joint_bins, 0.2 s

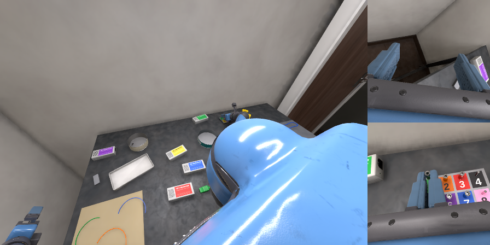R joints 74 46 46 47 -58 119, 409 -881 52, 74 -36 -56, -44 -90 0, 8. L joints 6 0 135 0 -80 -146, 549 263 130, 81 8 -58, 40 -79 45, 94. Torso joints 560. Base. Head -46 41. Camera 88 -61 694, 52 -54 -66, -72 -69 0

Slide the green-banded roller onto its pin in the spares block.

128 128 126 129 129 127 0 128 128 128 128 128 128 255 128 128 128 128 128 128
